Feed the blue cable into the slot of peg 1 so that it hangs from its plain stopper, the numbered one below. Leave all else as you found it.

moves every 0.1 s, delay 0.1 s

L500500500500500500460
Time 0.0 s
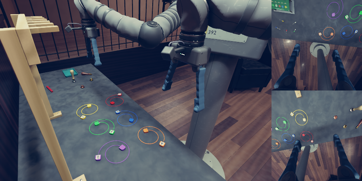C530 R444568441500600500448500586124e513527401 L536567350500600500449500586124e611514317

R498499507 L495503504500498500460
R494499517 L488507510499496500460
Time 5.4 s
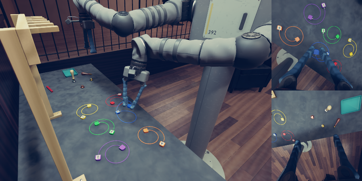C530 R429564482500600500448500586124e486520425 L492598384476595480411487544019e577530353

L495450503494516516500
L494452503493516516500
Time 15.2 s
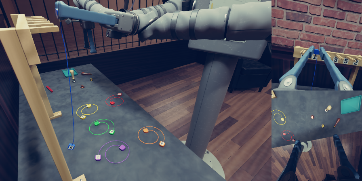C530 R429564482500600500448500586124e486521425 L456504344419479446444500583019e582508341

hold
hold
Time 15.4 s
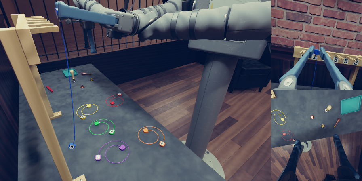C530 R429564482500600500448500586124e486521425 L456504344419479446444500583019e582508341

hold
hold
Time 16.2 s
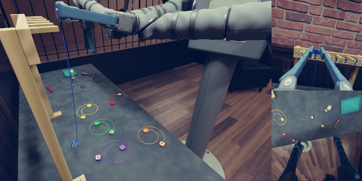C530 R429564482500600500448500586124e486521425 L456504344419479446444500583019e582508341

hold
hold
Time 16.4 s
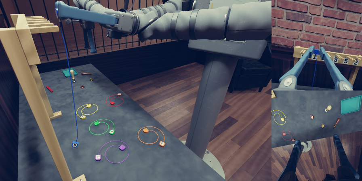C530 R429564482500600500448500586124e486521425 L456504344419479446444500583019e582508341

hold
hold
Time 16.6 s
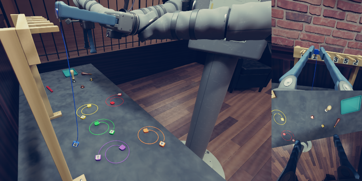C530 R429564482500600500448500586124e486521425 L456504344419479446444500583019e582508341

hold
hold
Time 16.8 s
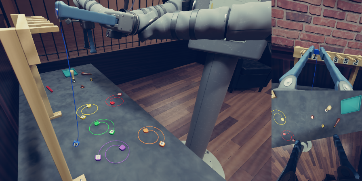C530 R429564482500600500448500586124e486521425 L456504344419479446444500583019e582508341

hold
hold
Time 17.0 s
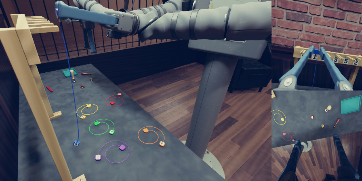C530 R429564482500600500448500586124e486521425 L456504344419479446444500583019e582508341

hold
hold
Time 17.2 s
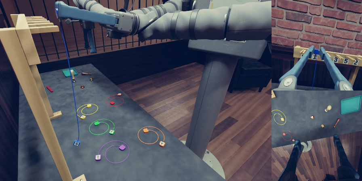C530 R429564482500600500448500586124e486521425 L456504344419479446444500583019e582508341

hold
hold
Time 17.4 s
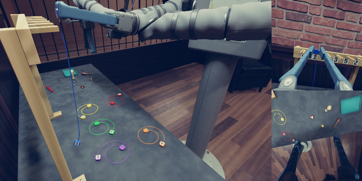C530 R429564482500600500448500586124e486521425 L456504344419479446444500583019e582508341

hold
hold
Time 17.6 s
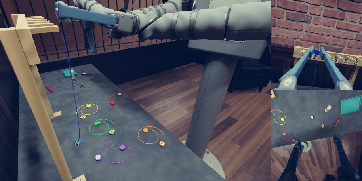C530 R429564482500600500448500586124e486521425 L456504344419479446444500583019e582508341

hold
L498499497
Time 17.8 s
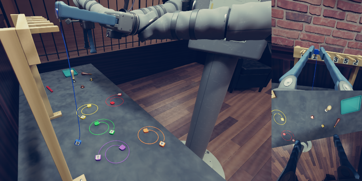C530 R429564482500600500448500586124e486521425 L456504344419479446444500583019e582508341

L495498494
L492498493
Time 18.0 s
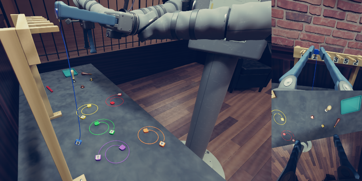C530 R429564482500600500448500586124e486521425 L456503344419479445444500583019e582508341

L491499494
L491500495
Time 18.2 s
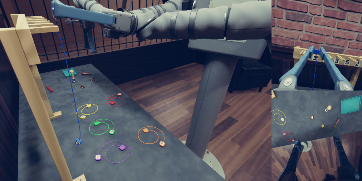C530 R429564482500600500448500586124e486521425 L454503342419479445444500583019e582508341

L491500495
L490500494e495495506
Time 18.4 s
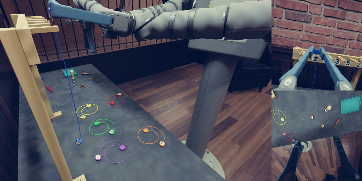C530 R429564482500600500448500586124e486521425 L453503341419479445444500583019e581508342

L490500494
L489501493
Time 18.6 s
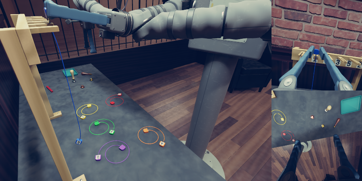C530 R429564482500600500448500586124e486521425 L451503340419479445444500583019e581508343

L490502494
L491504496
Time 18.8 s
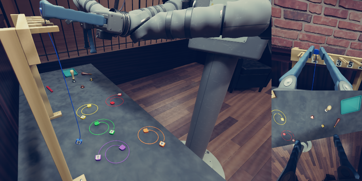C530 R429564482500600500448500586124e486521425 L449503339419479445444500583019e580507344

L493505496
L495507497
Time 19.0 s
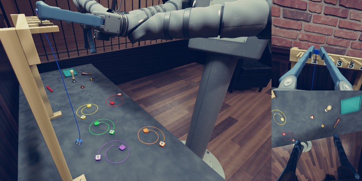C530 R429564482500600500448500586124e486521425 L448504339419479445444500583019e579507345

L497507498
hold
